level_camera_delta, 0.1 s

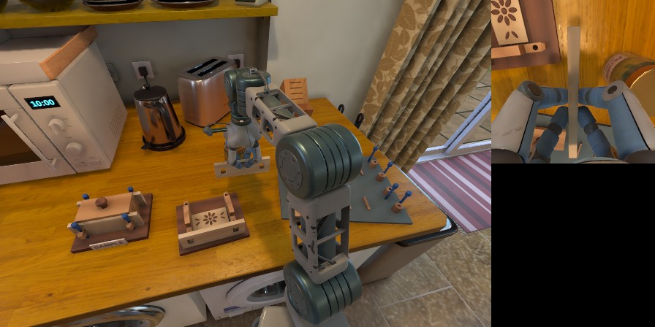R -9 483 494, 0 100 1, 57 -1 82, 16, tips 0 -17 156, 18 0 156, 0 18 156, -18 0 156. Base. Head 21 45. Camera 624, 0 71 71, 100 0 0

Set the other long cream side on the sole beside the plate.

R451501473499495500486t500523486i466500477m500467478r531500479 B500500500
